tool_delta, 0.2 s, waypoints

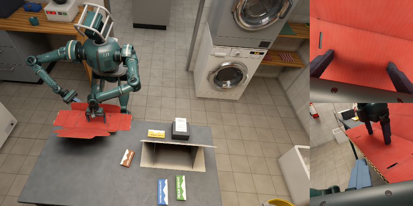R -519 1142 939, 88 26 -39, -40 1 -92, 0. L -379 1178 801, -1 99 -15, -100 0 6, 110. Base. Camera 1194, 3 76 64, 100 -4 0

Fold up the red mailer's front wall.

R489491499500508499501 L496500512500499501501 B500500500
